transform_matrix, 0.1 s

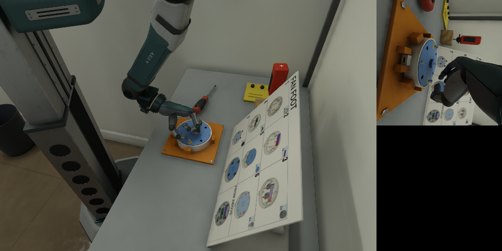R 328 -213 66, 16 -75 -65, 99 16 6, 7, tips 17 31 106, 18 63 108, 6 43 74. Base. Camera 248 -704 632, 11 69 -71, 98 -21 -5
matrix: -0.056 0.986 0.157 0.328 0.648 0.155 -0.746 -0.213 -0.760 0.060 -0.648 0.066; gripper: 0.007; thumb: 0.017 0.031 0.106; index: 0.018 0.063 0.108; middle: 0.006 0.043 0.074
base: 0.000 0.000 0.000

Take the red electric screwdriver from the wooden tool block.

matrix: -0.055 0.986 0.156 0.328 0.649 0.154 -0.745 -0.213 -0.758 0.061 -0.649 0.093; thumb: 0.017 0.031 0.107
